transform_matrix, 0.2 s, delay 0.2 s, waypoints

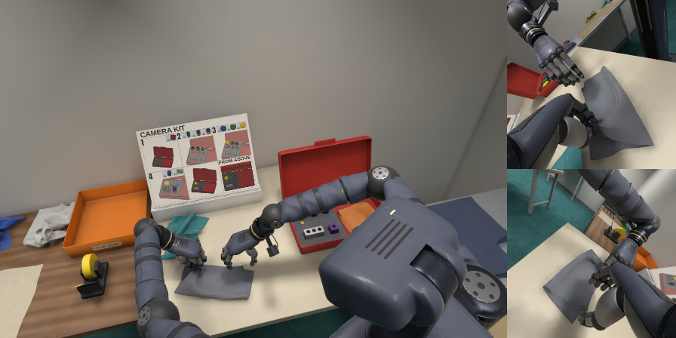R 517 105 72, 1 5 -100, 28 96 5, 55, tips 15 13 125, 21 82 126, 4 83 126, -13 83 122, -28 84 109. L 600 247 30, -3 -6 -100, 39 92 -6, 0, tips 14 -47 121, 20 -59 125, 4 -55 123, -13 -52 122, -28 -54 109. Base. Camera -77 249 977, 72 -26 -64, -39 -92 -7
right matrix: -0.960 0.281 0.008 0.517 0.281 0.958 0.049 0.105 0.006 0.050 -0.999 0.072; gripper: 0.055; thumb: 0.015 0.013 0.125; index: 0.021 0.082 0.126; middle: 0.004 0.083 0.126; ring: -0.013 0.083 0.122; little: -0.028 0.084 0.109
left matrix: -0.919 0.394 -0.027 0.600 0.395 0.917 -0.058 0.247 0.002 -0.064 -0.998 0.030; gripper: 0.000; thumb: 0.014 -0.047 0.121; index: 0.020 -0.059 0.125; middle: 0.004 -0.055 0.123; ring: -0.013 -0.052 0.122; little: -0.028 -0.054 0.109
base: 0.000 0.000 0.000

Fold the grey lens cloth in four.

right matrix: -0.963 0.269 0.007 0.532 0.269 0.963 0.031 0.117 0.002 0.032 -0.999 0.062; gripper: 0.048; thumb: 0.015 0.016 0.125; index: 0.021 0.077 0.125; middle: 0.004 0.078 0.126; ring: -0.013 0.078 0.122; little: -0.028 0.080 0.109
left matrix: -0.919 0.393 -0.028 0.601 0.394 0.917 -0.059 0.246 0.002 -0.065 -0.998 0.030; thumb: 0.019 -0.069 0.108; index: 0.020 -0.041 0.118; middle: 0.004 -0.049 0.121
